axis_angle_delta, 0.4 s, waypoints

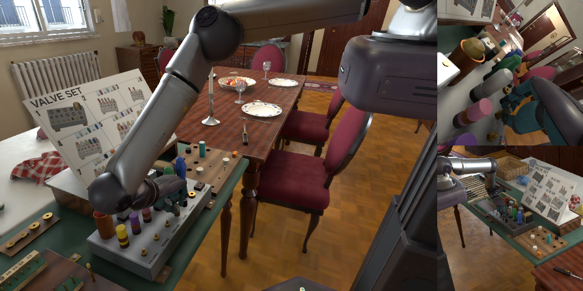R 476 132 96, -19 -28 -94, 8 -96 27, 7, tips 15 36 124, 25 56 125, 6 59 126, -10 42 56, -22 42 50. Base. Camera 183 541 558, 34 -81 -49, -92 -40 2

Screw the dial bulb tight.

position: 0.0 -0.1 0.0; rotation: -0.01 0.00 -1.00 7.1; gripper: 0.0; thumb: 0.2 1.5 -0.5; index: -0.2 -0.7 -0.2; middle: 0.0 -0.7 -0.3; ring: 0.0 0.0 0.0; little: 0.0 0.0 0.0
base: 0.0 0.0 0.0
